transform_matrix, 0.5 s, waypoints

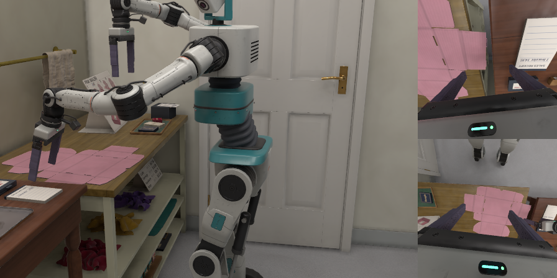R 440 18 362, 0 0 -100, 0 100 0, 128. L 570 392 78, 31 -4 -95, -13 99 -8, 128. Base. Camera -332 1634 577, 25 -93 -26, -97 -26 1
right matrix: -1.000 0.000 0.001 0.440 0.000 1.000 0.000 0.018 -0.001 0.000 -1.000 0.362; gripper: 0.128
left matrix: -0.943 -0.129 0.306 0.570 -0.148 0.988 -0.038 0.392 -0.297 -0.081 -0.951 0.078; gripper: 0.128
base: 0.000 0.000 0.000

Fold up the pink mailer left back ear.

right matrix: -1.000 0.000 0.013 0.446 0.000 1.000 0.013 0.020 -0.013 0.013 -1.000 0.356
left matrix: -0.906 0.028 0.423 0.628 0.025 1.000 -0.014 0.312 -0.423 -0.002 -0.906 0.098
